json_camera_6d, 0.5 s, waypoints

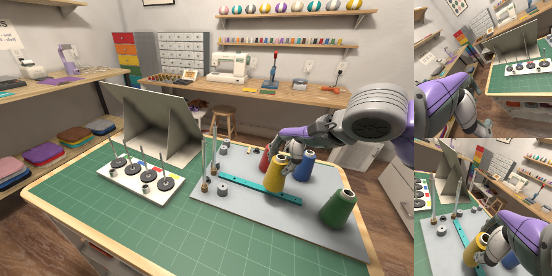R 191 70 436, -17 84 51, -17 -53 83, 36, tips 15 21 124, 24 71 125, 6 72 125, -10 43 56. L -465 39 154, 0 84 54, 20 53 -83, 40, tips 15 -9 116, 15 -84 116, 7 -43 74, -10 -40 66. Base. Camera 433, 0 -84 -54
{"right": {"position": [0.191, 0.070, 0.436], "rotation": [-0.972, -0.056, -0.229, -0.165, -0.533, 0.830], "gripper": 0.036, "thumb": [0.015, 0.021, 0.124], "index": [0.024, 0.071, 0.125], "middle": [0.006, 0.072, 0.125], "ring": [-0.010, 0.043, 0.056]}, "left": {"position": [-0.465, 0.039, 0.154], "rotation": [0.981, -0.109, 0.163, 0.196, 0.527, -0.827], "gripper": 0.040, "thumb": [0.015, -0.009, 0.116], "index": [0.015, -0.084, 0.116], "middle": [0.007, -0.043, 0.074], "ring": [-0.010, -0.040, 0.066]}, "base": [0.000, 0.000, 0.000]}

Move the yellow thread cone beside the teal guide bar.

{"right": {"position": [0.216, 0.131, 0.401], "rotation": [-0.964, -0.042, -0.264, -0.204, -0.523, 0.828], "gripper": 0.021, "thumb": [0.018, 0.048, 0.116], "index": [0.022, 0.057, 0.122], "middle": [0.006, 0.059, 0.121], "ring": [-0.010, 0.043, 0.056]}, "left": {"position": [-0.465, 0.039, 0.154], "rotation": [0.981, -0.108, 0.164, 0.196, 0.527, -0.827], "gripper": 0.039, "thumb": [0.015, -0.009, 0.115], "index": [0.015, -0.085, 0.116], "middle": [0.007, -0.043, 0.074], "ring": [-0.010, -0.040, 0.065]}, "base": [0.000, 0.000, 0.000]}
